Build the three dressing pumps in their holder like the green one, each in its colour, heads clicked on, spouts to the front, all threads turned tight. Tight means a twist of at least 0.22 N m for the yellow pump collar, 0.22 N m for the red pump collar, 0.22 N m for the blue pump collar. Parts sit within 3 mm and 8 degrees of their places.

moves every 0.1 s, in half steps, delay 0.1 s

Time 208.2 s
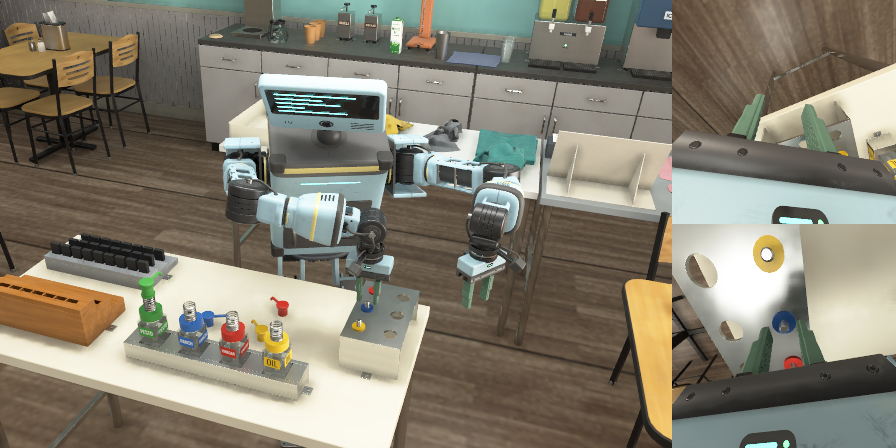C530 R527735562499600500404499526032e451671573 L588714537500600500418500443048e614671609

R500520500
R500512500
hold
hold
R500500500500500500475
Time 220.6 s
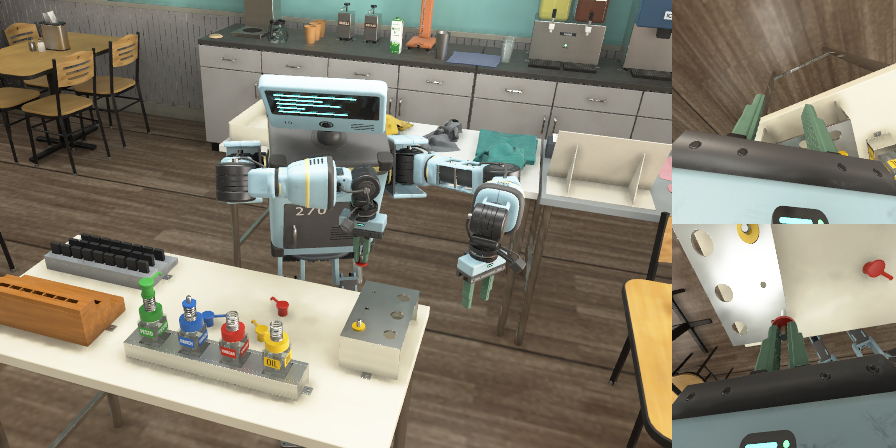C530 R520710573500600501404500526011e442658575 L588714536500600500418500443048e614670609

R412478444
R414476445
R414476447e432494511
R414476447
R414474445
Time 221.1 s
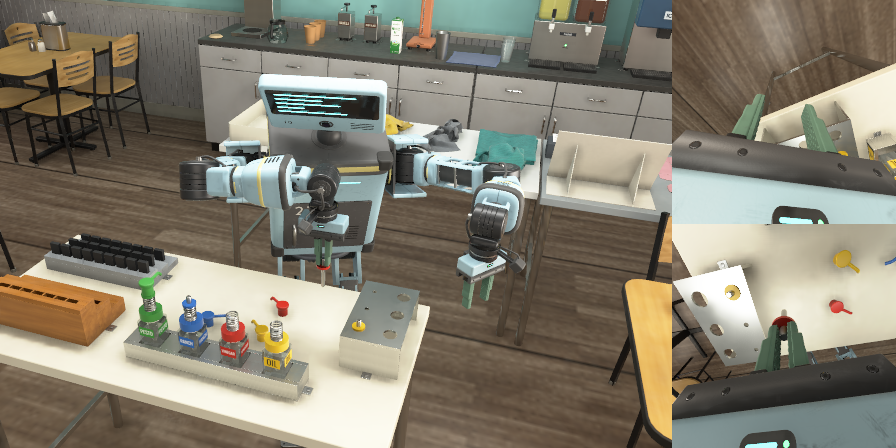C530 R496704558500600501403500526011e421658576 L588714536500600500418500443048e613670609

R412476444
R414476445
R414476445
R414476447e462500515
R412476444e468494516
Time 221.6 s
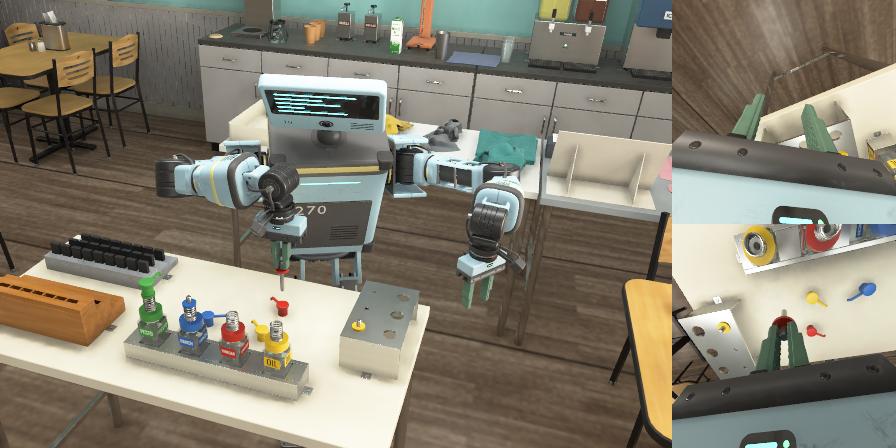C530 R472697542500600501403500526011e407659580 L588714537500600500418500443048e613670609

R416478447
R423490452
R435510457
R455538470
R474558483
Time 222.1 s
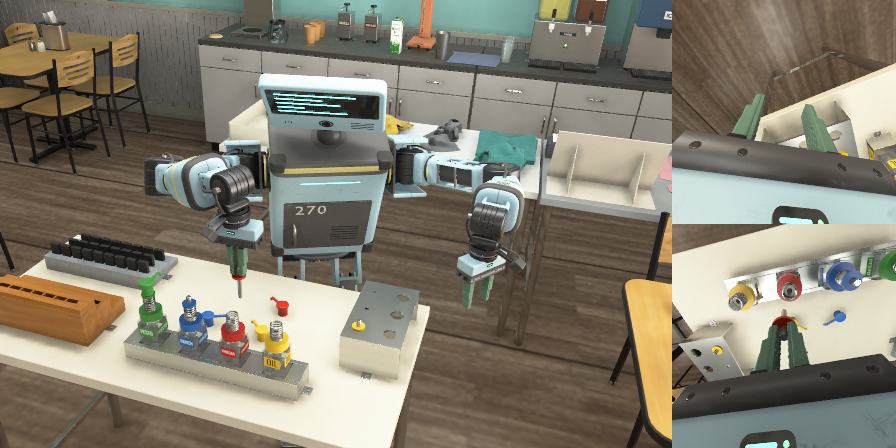C530 R449695528500600501403500526011e399662582 L588714537500600500418500443048e613670609

R489554493
R498538498
R502518502
hold
R500500500
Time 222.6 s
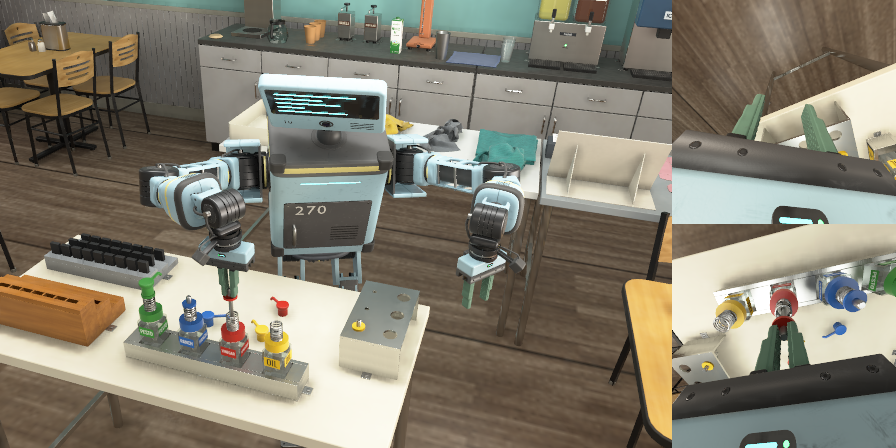C530 R447705526500600501403500526011e396666582 L588714537500600500418500443048e613670609

hold
hold
R500506500
R502512500e500500500
R500516500e498498502
R500518500
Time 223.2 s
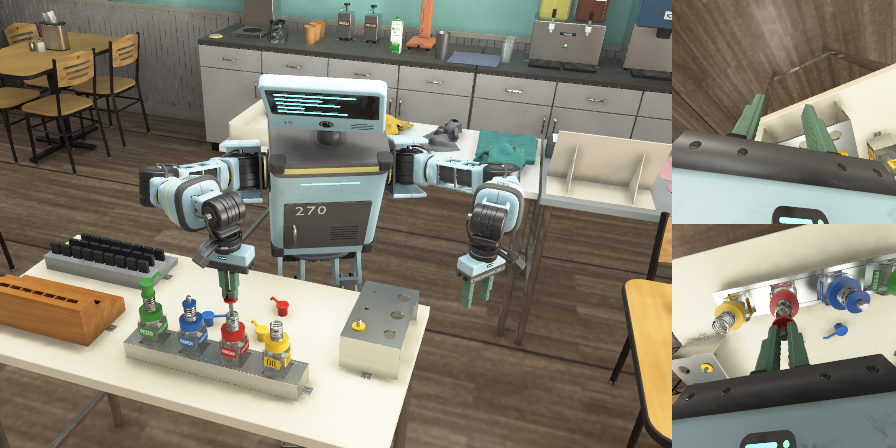C530 R447707526500600501404500526011e396667582 L588715537500600500417500443048e613670609

R500528500
R500542500
R500552500
R498556500
R498546500
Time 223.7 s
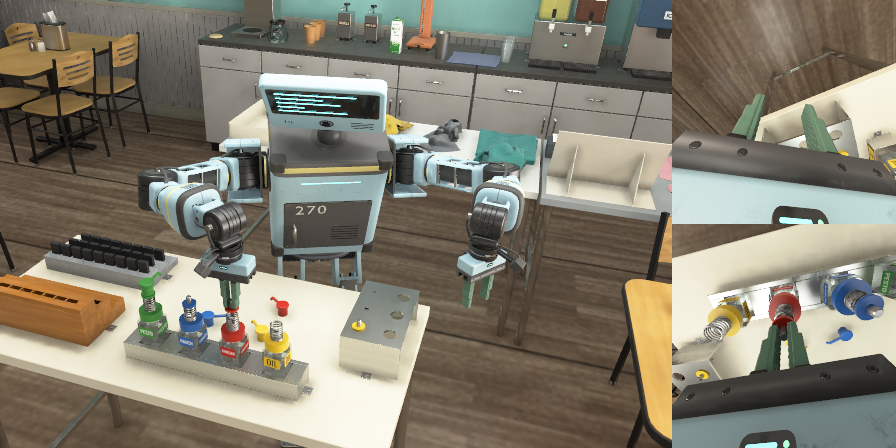C530 R447714526500600500404500526011e395669582 L588714537500600500418499443048e613670609

R498532500
R498522500
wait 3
R498512500
R498506500
R498500500
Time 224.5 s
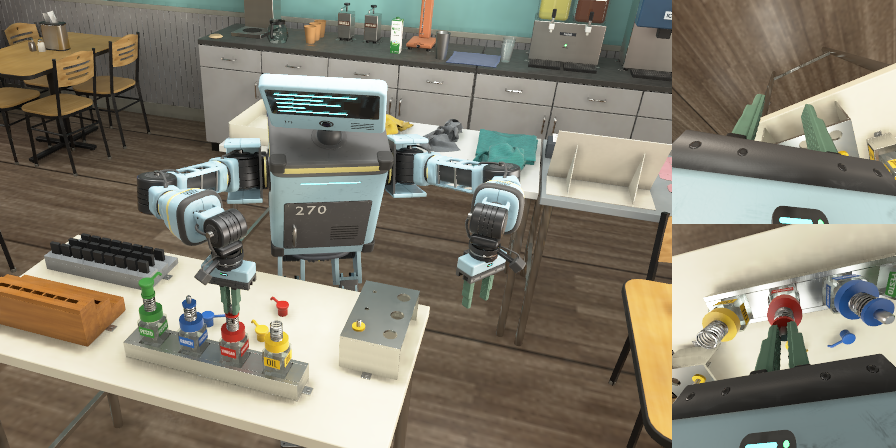C530 R447718526500600500404500526011e394671582 L588714537500600500418500443048e613670609

R498496500
hold
R500496500
hold
hold
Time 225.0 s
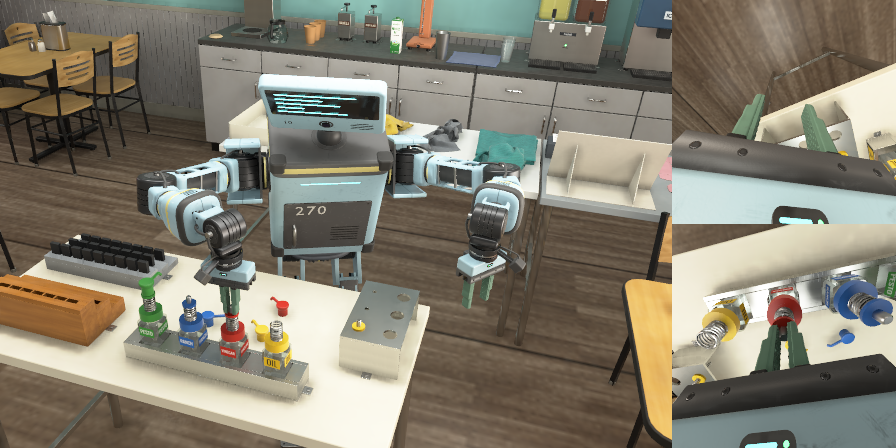C530 R447717526500600501403500526011e395671582 L588714537500600500418500443048e613670609

hold
R500502500
R500504500500500500518
hold
hold
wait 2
